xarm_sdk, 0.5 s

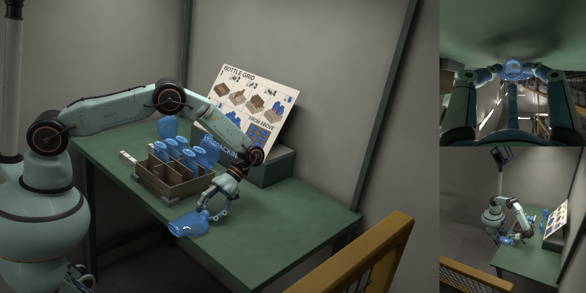R 319 -346 34, -75 2 -66, -33 -88 35, 40, tips 0 -28 147, 25 13 147, -25 14 146. Base. Camera -447 -1148 805, 64 64 -43, 74 -67 10
arm.set_servo_cartesian([319.1, -346.4, 33.8, 152.3, 41.8, -39.9])
arm.set_gripper_position(242)
arm.move_thumb(0.0, -27.7, 146.8)
arm.move_index(24.9, 13.1, 147.1)
arm.move_middle(-25.1, 14.0, 146.2)
base.move(0.0, 0.0, 0.0)

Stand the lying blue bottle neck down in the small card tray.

arm.set_servo_cartesian([322.8, -347.5, 59.7, 153.6, 40.6, -39.0])
arm.set_gripper_position(283)
arm.move_thumb(0.0, -33.4, 146.8)
arm.move_index(29.0, 16.4, 147.1)
arm.move_middle(-29.1, 16.7, 147.2)
